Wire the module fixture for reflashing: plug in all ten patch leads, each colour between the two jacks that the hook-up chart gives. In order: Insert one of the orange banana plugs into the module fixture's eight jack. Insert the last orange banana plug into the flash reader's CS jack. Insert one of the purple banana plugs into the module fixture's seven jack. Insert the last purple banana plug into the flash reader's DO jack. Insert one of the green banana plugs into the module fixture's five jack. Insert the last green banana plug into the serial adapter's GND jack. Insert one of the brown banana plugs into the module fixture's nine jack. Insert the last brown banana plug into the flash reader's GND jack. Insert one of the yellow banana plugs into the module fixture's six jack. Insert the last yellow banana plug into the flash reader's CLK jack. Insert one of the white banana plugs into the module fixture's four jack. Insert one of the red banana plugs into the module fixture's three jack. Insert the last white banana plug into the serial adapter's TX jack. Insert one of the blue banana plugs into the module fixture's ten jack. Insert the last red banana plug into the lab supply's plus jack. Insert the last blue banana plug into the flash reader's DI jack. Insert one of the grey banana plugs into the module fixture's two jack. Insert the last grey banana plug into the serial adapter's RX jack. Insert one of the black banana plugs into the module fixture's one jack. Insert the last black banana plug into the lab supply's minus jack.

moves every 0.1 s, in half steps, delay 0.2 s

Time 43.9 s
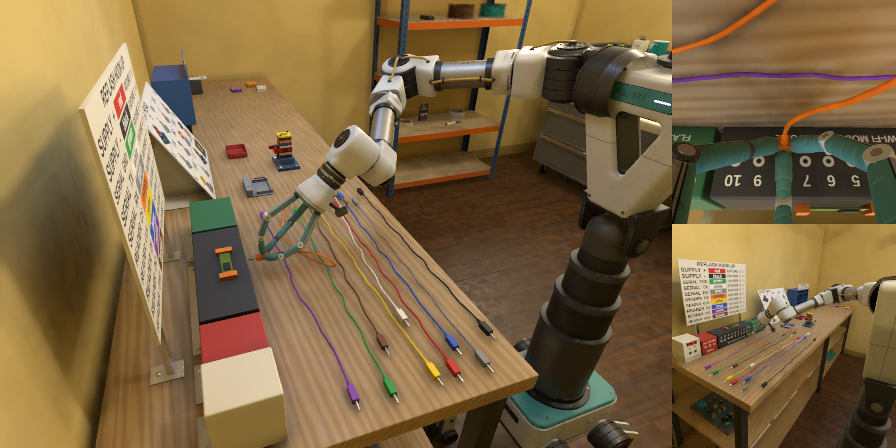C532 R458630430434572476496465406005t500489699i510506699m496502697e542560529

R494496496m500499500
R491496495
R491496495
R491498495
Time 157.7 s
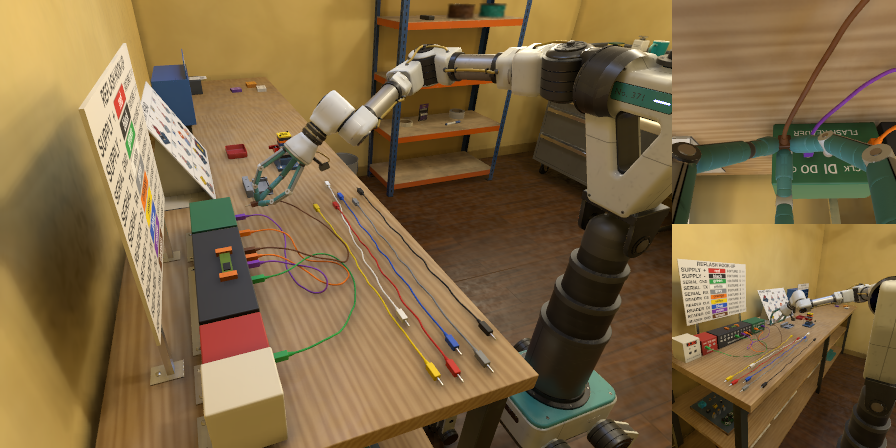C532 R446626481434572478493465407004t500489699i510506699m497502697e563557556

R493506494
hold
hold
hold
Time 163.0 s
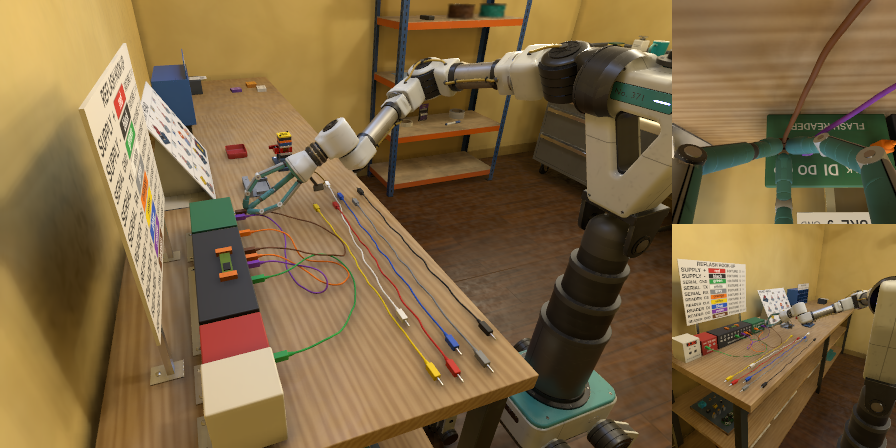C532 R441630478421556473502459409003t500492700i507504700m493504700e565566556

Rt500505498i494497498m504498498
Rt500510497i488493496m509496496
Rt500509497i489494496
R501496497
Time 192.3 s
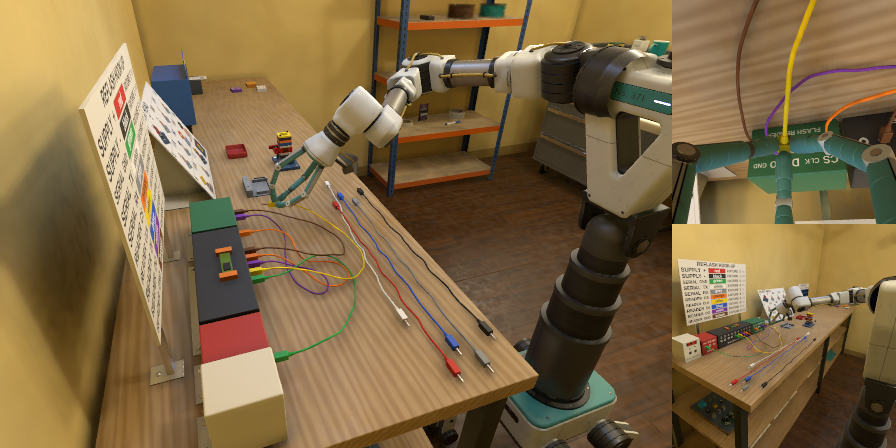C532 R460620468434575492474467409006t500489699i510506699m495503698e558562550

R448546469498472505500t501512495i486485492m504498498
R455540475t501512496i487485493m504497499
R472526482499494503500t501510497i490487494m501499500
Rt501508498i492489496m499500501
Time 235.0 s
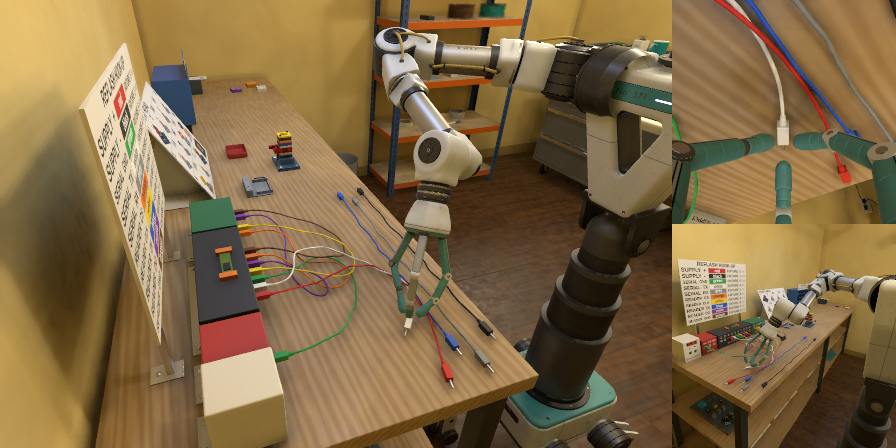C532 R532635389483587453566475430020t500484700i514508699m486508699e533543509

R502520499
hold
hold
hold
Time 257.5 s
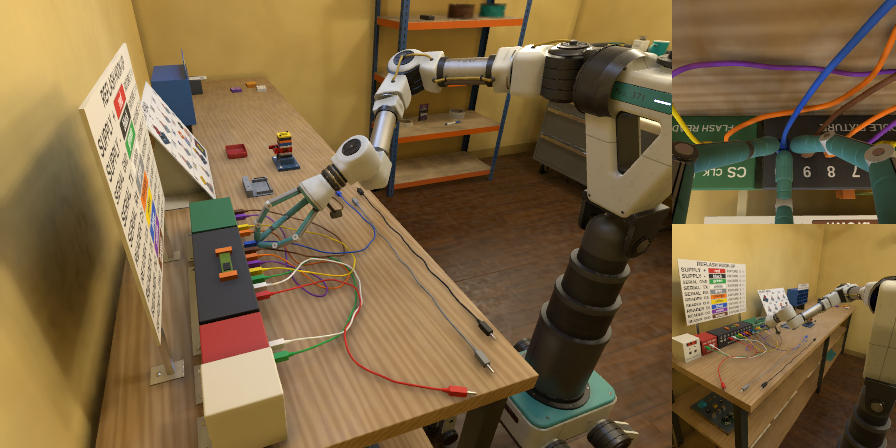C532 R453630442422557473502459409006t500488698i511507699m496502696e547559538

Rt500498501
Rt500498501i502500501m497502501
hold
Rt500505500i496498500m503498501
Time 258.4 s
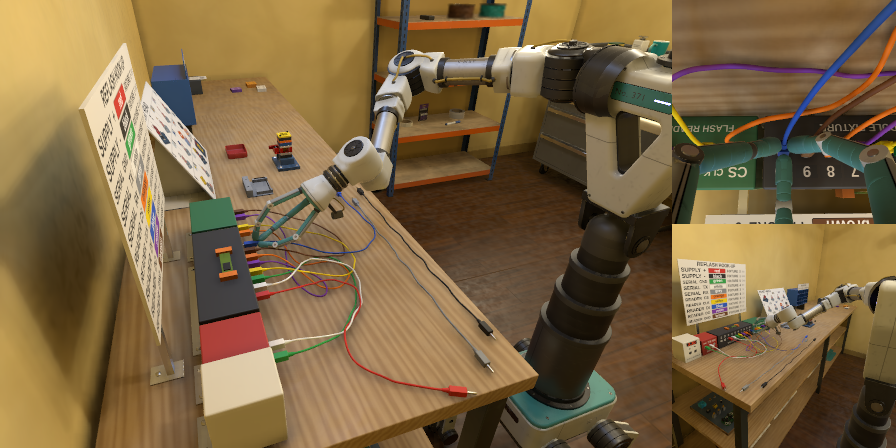C532 R454630442422556472502458409006t500491700i509505700m492505700e548559539

Rt500503499i497498499m502499499
Rt500509497i491495496m507496496
Rt500510497i489494496m509495496
Rt500508497
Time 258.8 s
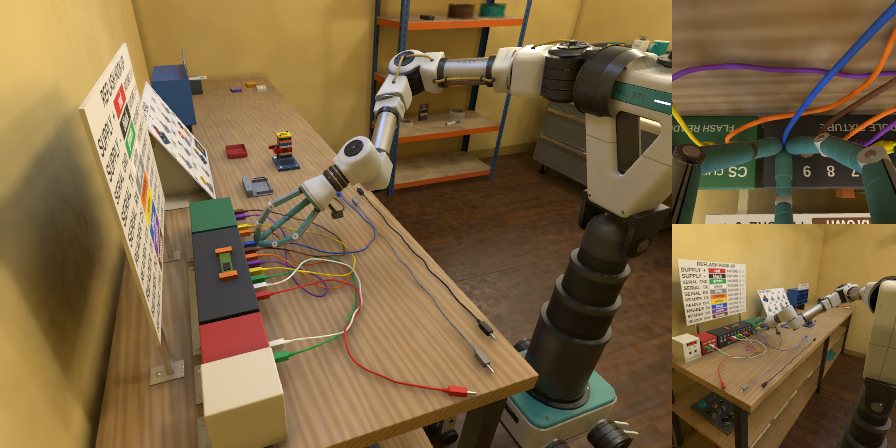C532 R454630442422556472502458409001t500492700i507504700m496502700e548559539

R501496497i492495497m507496497
R498496496t500506498
R493496494
R490494494
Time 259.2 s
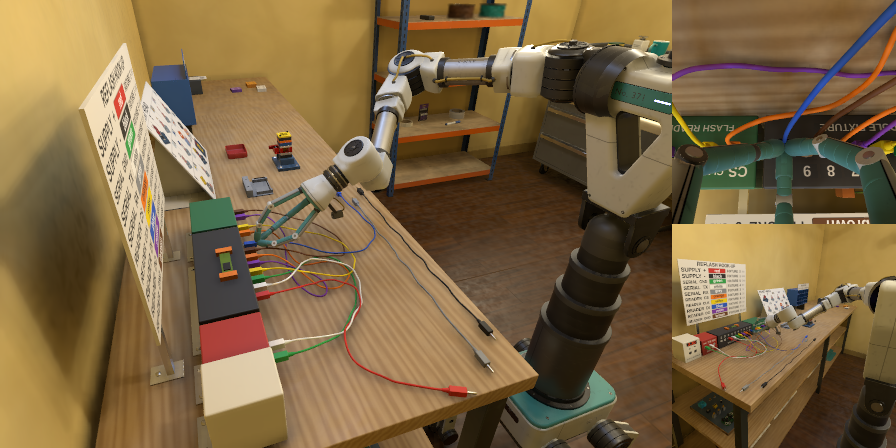C532 R454630442422556472502458409000t500494699i505504699m496502699e548559539

R488492493t500507497i490494496m509495496
R485490492t500507498i491495497m508495497
R480490492
R480490490
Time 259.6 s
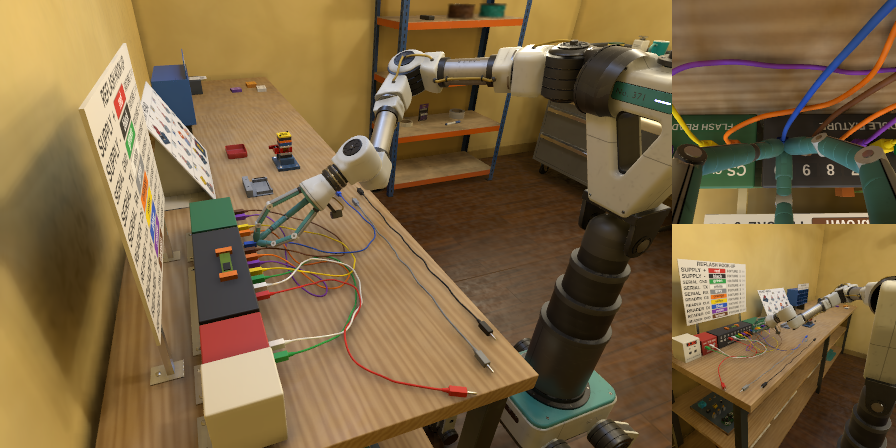C532 R453630442422557472502458409000t500493699i506503699m497502699e547559538

R478492491i490496496
R481494489
R482492491
hold
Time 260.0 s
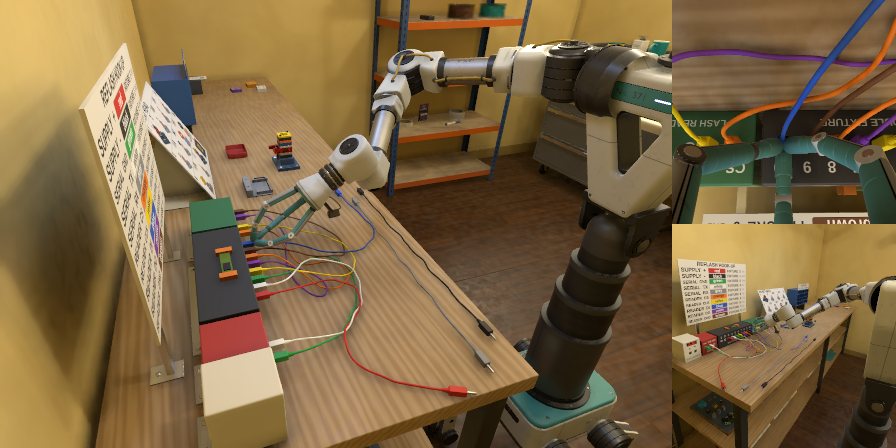C532 R452629441422557473502459409000t500492699i507502699m497501699e547558537

hold
hold
R493494494500500504500t500507498i491497497m505498497
R501496497t500501499i498501499m499501499
R505496497t500494500i505505500m491506500
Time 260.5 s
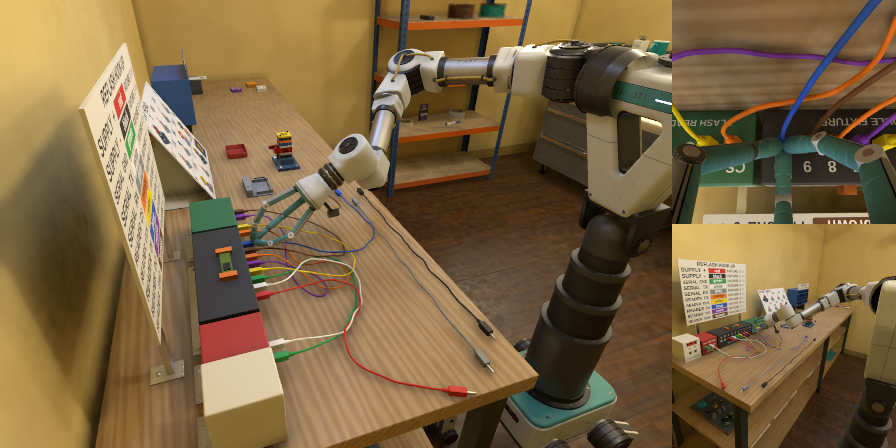C532 R452629441423557473501459409000t500492699i507502699m497501699e546558537

R511494499t500492500i507507500m490507501
R520478495t500492501i508506501e505488511
R532460489499498498500i504502501
R549444472503488492500t500499500
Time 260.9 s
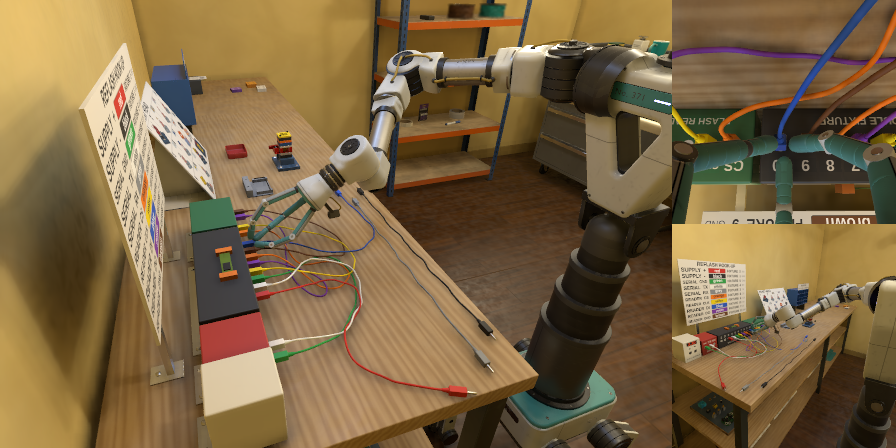C532 R452629441422556473502459409016t500485699i512507699m488507699e547559537

R560442458507478483500t500501500m499500500
R562452453511468477500i499500500
R554462455514462473500
R546472458516460473500
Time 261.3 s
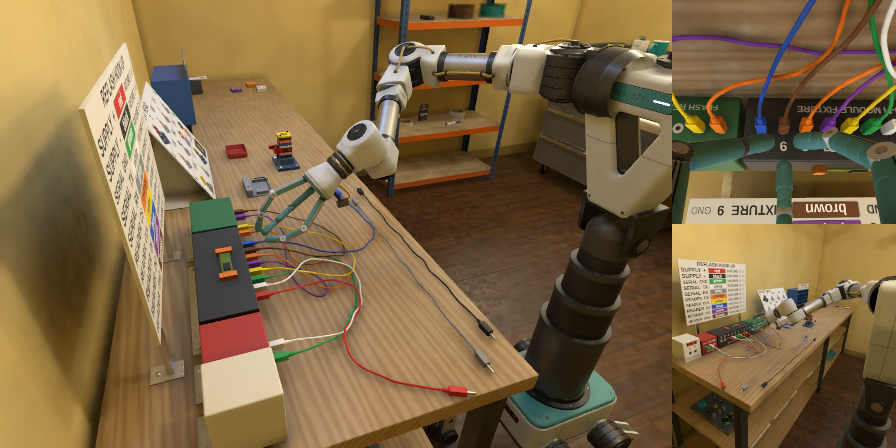C532 R459621436427560469506460409020t500483700i515508700m486508699e547554539

R541476461518458474500e491420482
R540480459518458474500
R538480460519458475500
R538482460520458477500
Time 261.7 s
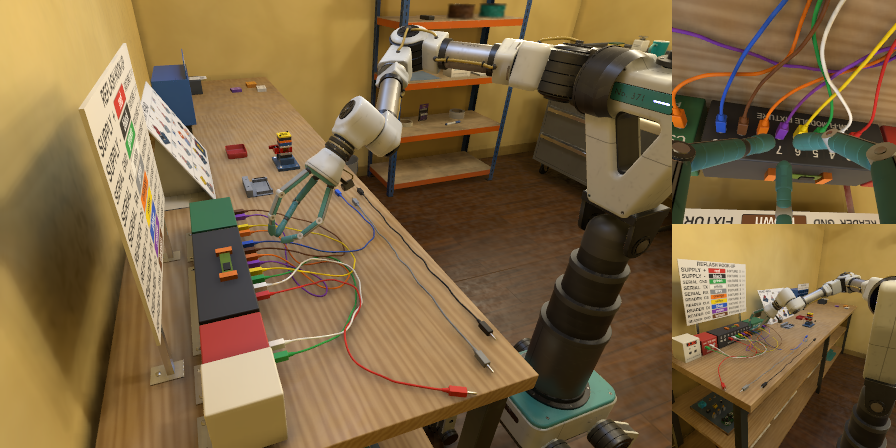C532 R468618429445573460521466408019t500484700i514508700m486508699e547543538

R538484460521458479500
R539486457523458483500
R540488454523456483500
R542488453524456484500
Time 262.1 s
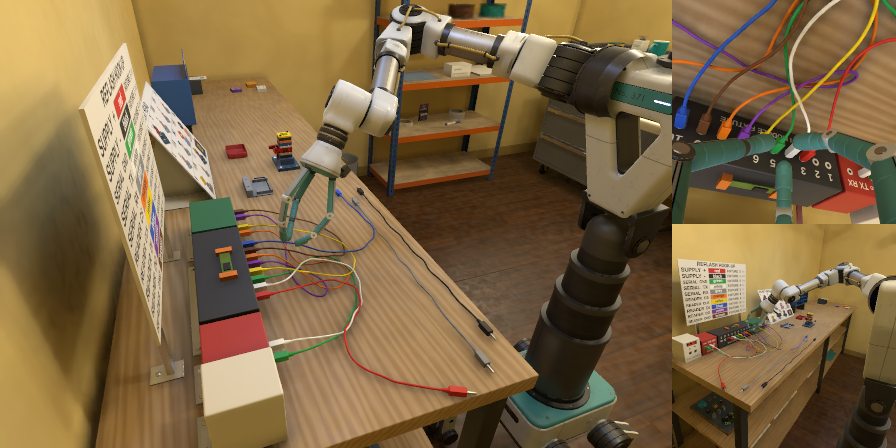C532 R475616422464583458539472412019t500484700i514508700m486508699e544531531

R543488451524454486500
R545490450523454489500
R547492449523452491500
R546492447521452492500
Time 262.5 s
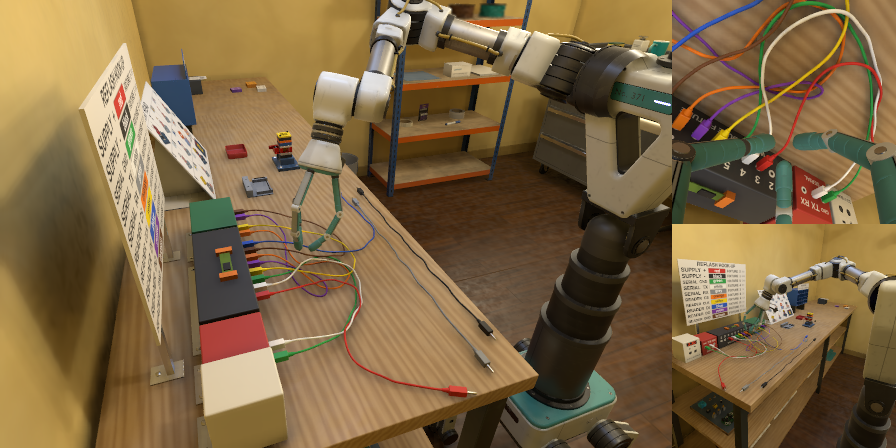C532 R482616415481591462558479421019t500484700i514508700m486508699e540524521

R548494446519452493500e481494432
R548496446518452496500e483494431
R549496445516452497500e486494434
R550496447513450500500
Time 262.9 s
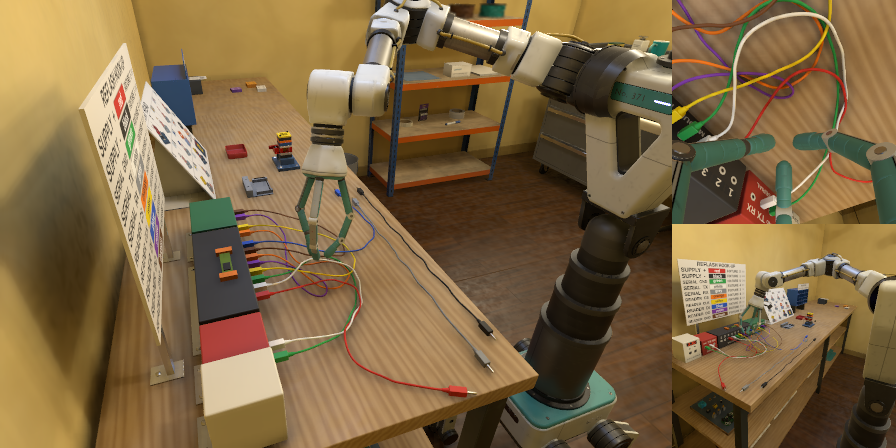C532 R490615408494595469576484437019t500484700i514508700m486508699e537522510

R549496445512450501500
R550498447509448500500
R551500445507450501500
R551502445504448500500e492510446
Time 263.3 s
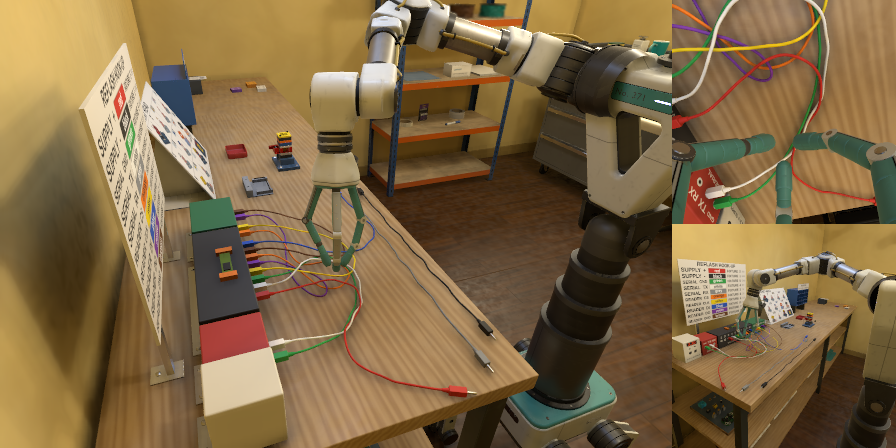C532 R498615400502597476590488459019t500484700i514508700m486508699e534521499

R551502445503448501500
R551502445500448500500
R550504447497450499500
R550504447495450498500
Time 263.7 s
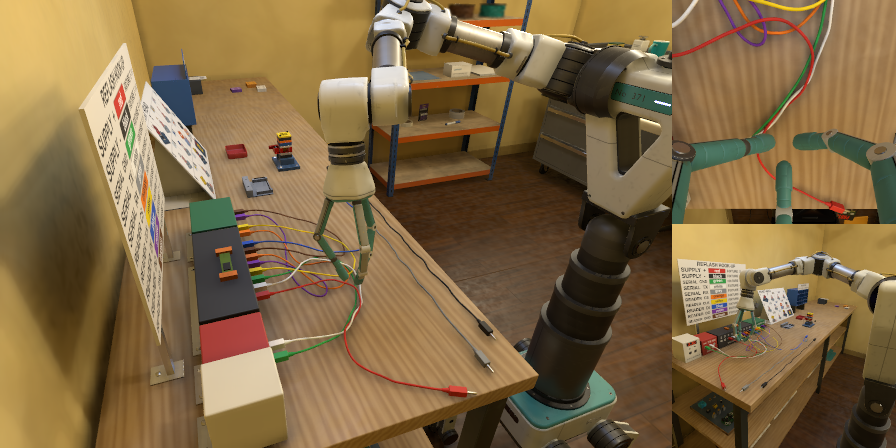C532 R506616391508598480598489486019t500484700i514508700m486508699e533522490

R550506447494450496500e492524460
R550506447492450493500e495526456
R548508446491450491500
R546508447491450491500
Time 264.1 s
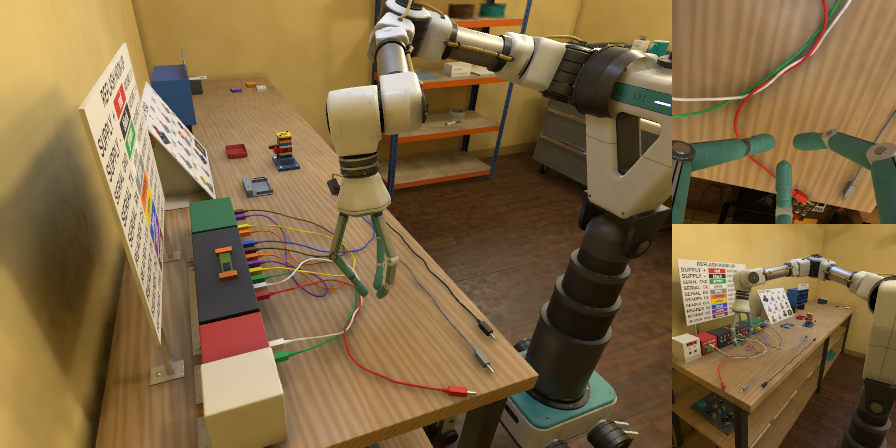C532 R514617383515597481598488515019t500484700i514508700m486508699e532526483

R546510447490450489500
R546510447490450487500
R547512449491452486500
R545514450490452485500e505546431
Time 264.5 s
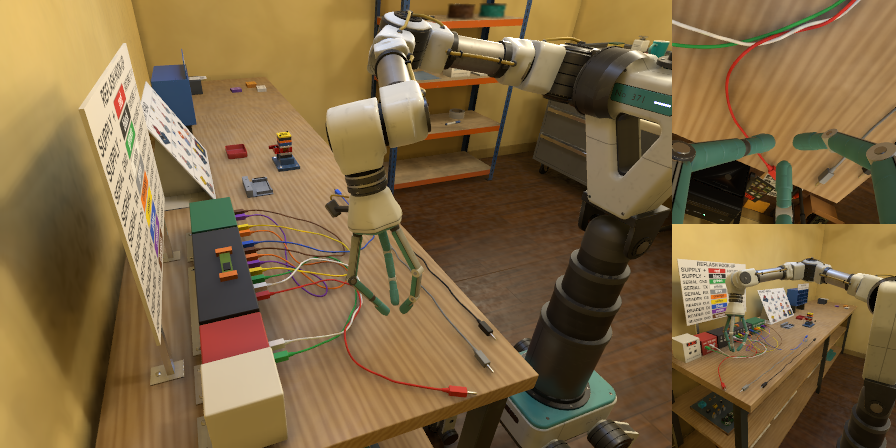C532 R522618374526595482589484542019t500484700i514508700m486508699e531531475

R544516448492452484500e511544421
R547520445493452481500
R551528440495454480500
R562540431497462484500
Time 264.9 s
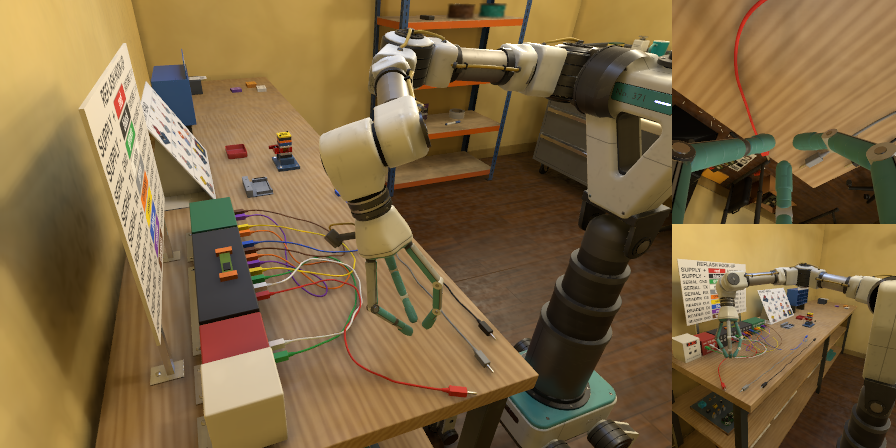C532 R530620367538591486573479565019t500484700i514508700m486508699e532538464

R567554426497472488500e536556399
R558560437497482495500e533548420
R541558456e524540444
R523540478
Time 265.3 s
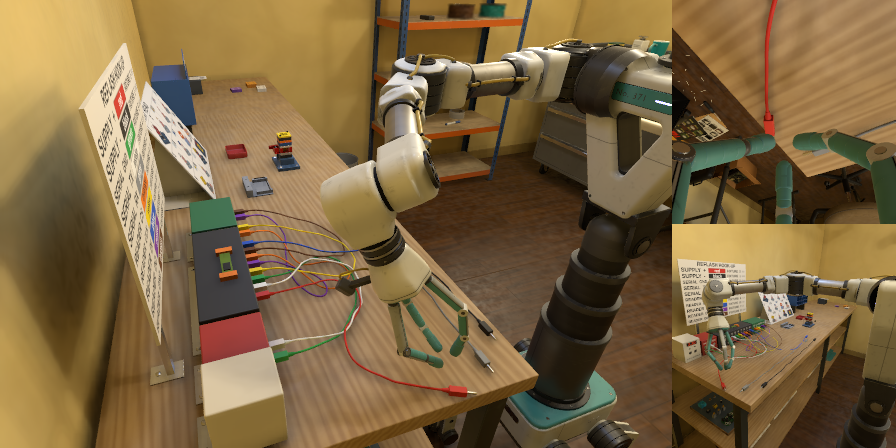C532 R540627356549587493556475579019t500484700i514508700m486508699e536547448

hold
R505506497
hold
hold
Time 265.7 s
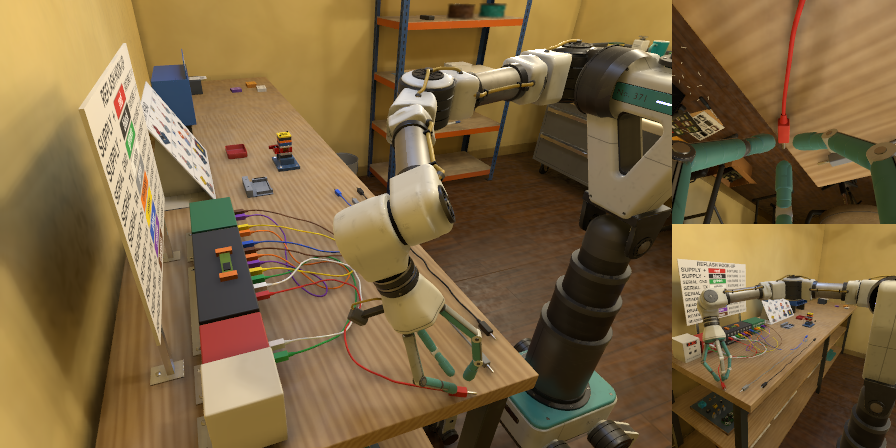C532 R543633352550587494553475581019t500484700i514508700m486508699e539552441

hold
R504506498
R504516500500502500500
R504524500
R502524499
R502522499
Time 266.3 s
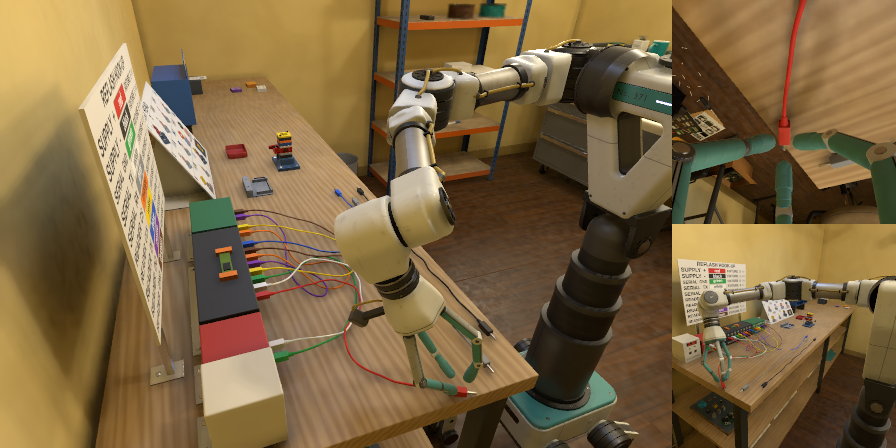C532 R543635352549587494554475581019t500484700i514508700m486508699e539552441

R502520499
hold
hold
hold
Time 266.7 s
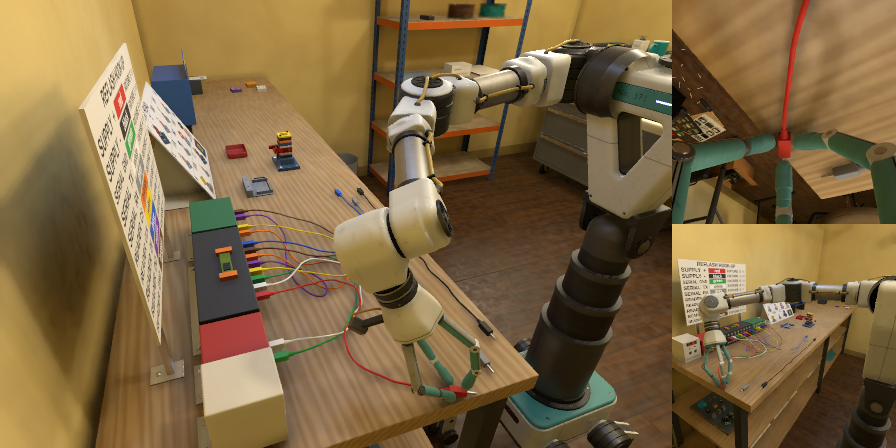C532 R543639352550587493554475580019t500484700i514508700m486508699e539555441

Rt500503500i497498500m502499500
Rt500505500i495497500m504498500
Rt500505500i495497500
Rt500500499i499499500m504498500
Rt500499500m505497500
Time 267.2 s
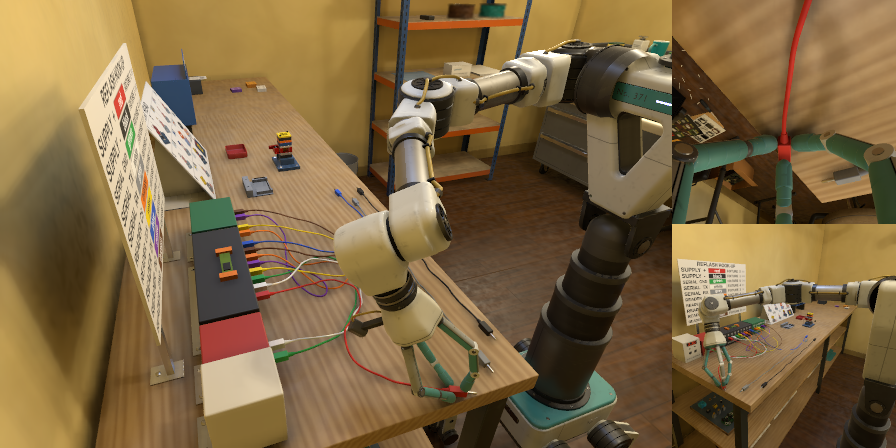C532 R543640352549587493554475580014t500487700i511507700m488507699e539556441

hold
Rm506497499
Rm507496499
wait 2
Rm507496499
Rm508496498
Rt500503499i496497498m506497497
Rt500508497i490494496m512493495
R502500499t500508497i489494496
R500480500500504500500
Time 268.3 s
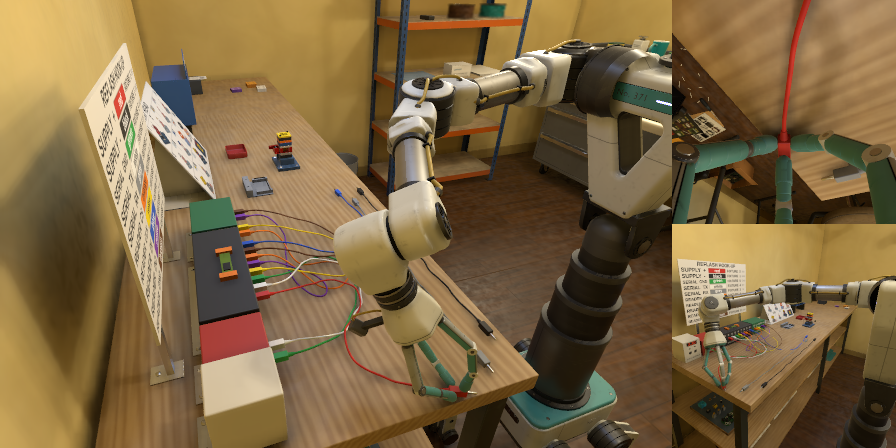C532 R544639352550586493554475580012t500487700i511507700m490506700e540555441

R498460501500510500500e491472513
R495444503500522500500t500507498i491492496m507496497
R495440503500534500500t500508497i490489495m501500499
R493448503500544500500t500509497i490488495m502500500
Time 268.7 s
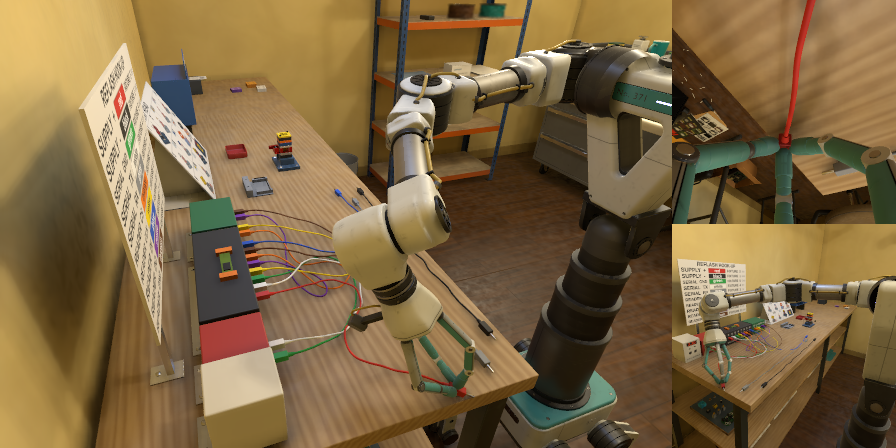C532 R543636352550586492556475579003t500489699i508508700m498501698e539554442

R491456504500548500500
R489460505499550498500i491487495e478464561
R488464503499550498500e482466560
R486464502499550498500i491486494e485466558
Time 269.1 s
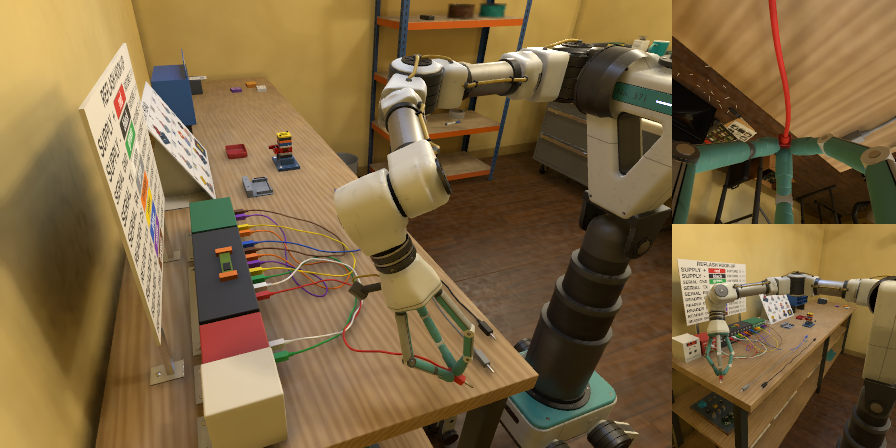C532 R541628352546587481573475563003t500489699i508507699m498501698e535548451

R486468502499550498500e488468554
R481468502499550498500m501500500
R479472503499550498500
R477474502499550498500
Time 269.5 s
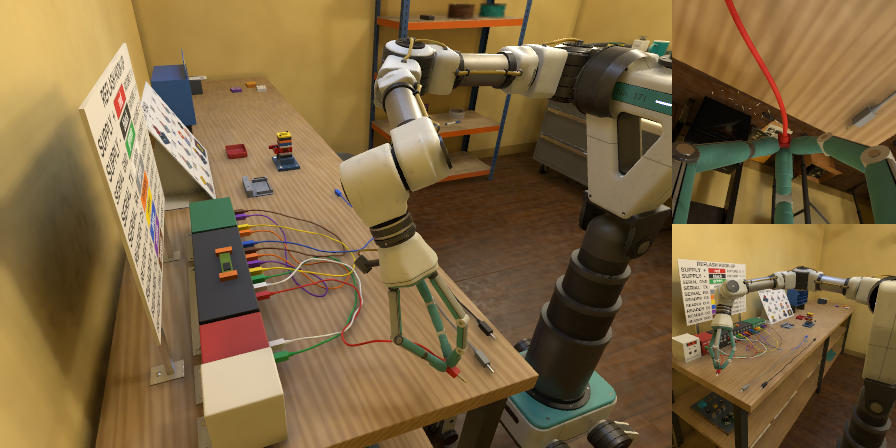C532 R538623352540586468588474541003t500489699i509506699m498501698e532541461

R476476500497550499500e497462541
R474478501497550499500t501510497m500501500
R475480499497548499500
R473484499497548499500
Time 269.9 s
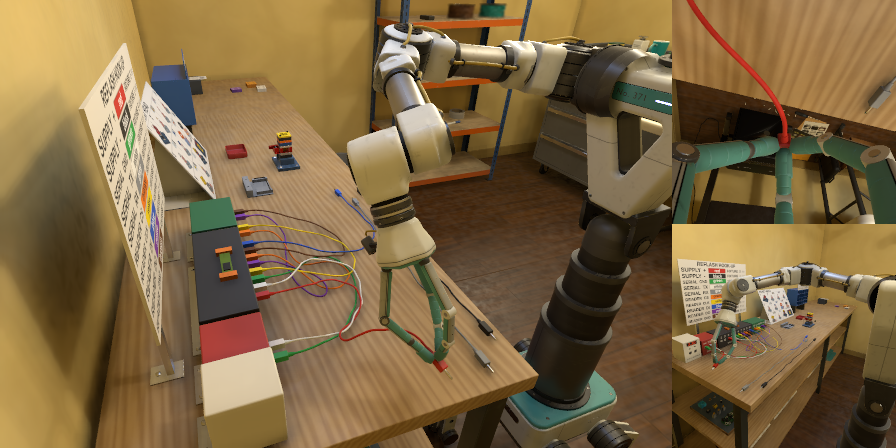C532 R533619351530586458595474515003t500489699i509506699m498501698e531536468

R472486498497548499500e505456520
R471490499497550499500e510448513
R472490498496550500500e511448504
R471494496496550500500e515444499
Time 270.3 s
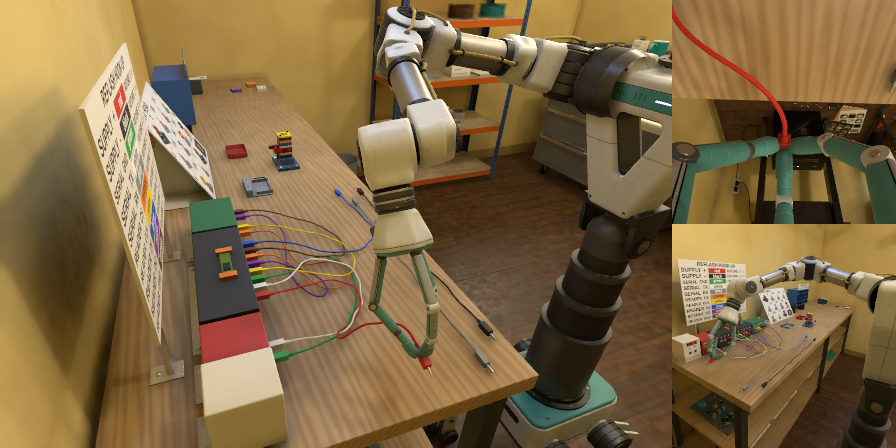C532 R527616351518585450596473489004t500489699i509506699m497502698e532529473

R471496496496550500500
R471498496496550500500
R471500496496550500500e514464487
R473500495496550500500e504492494
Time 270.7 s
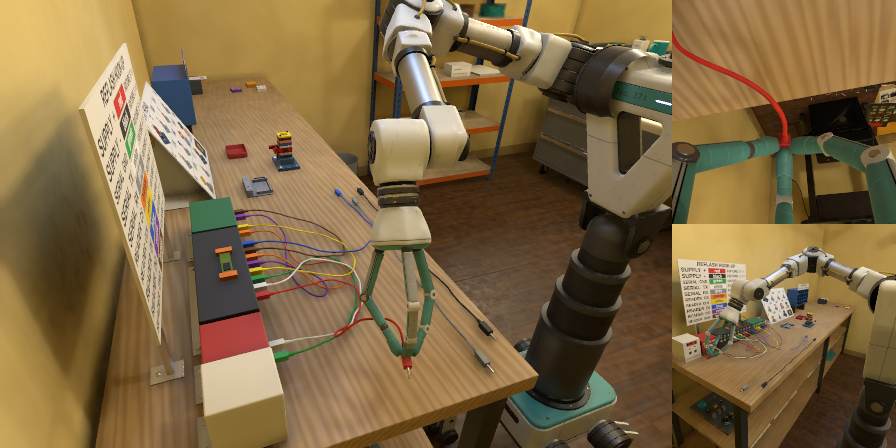C532 R521616350503584445589473464004t500489699i509506699m497502698e534519473

R473502495494550501500e497508499
R473506495494550501500e491526500
R472506493494550501500e488534499
R474508492495550503500e487544495
